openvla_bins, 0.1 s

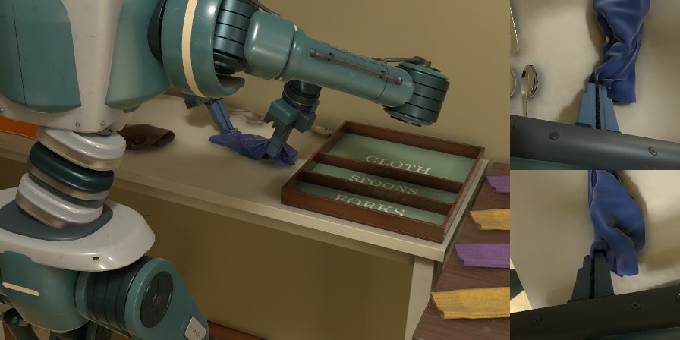R 39 -42 1539, -34 75 57, 58 -31 76, 2. L -63 -92 1681, 41 89 21, -69 45 -57, 2. Base. Camera 719, 1 -89 -46

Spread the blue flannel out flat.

124 130 128 126 132 131 7 128 128 128 128 128 128 7 128 128 128
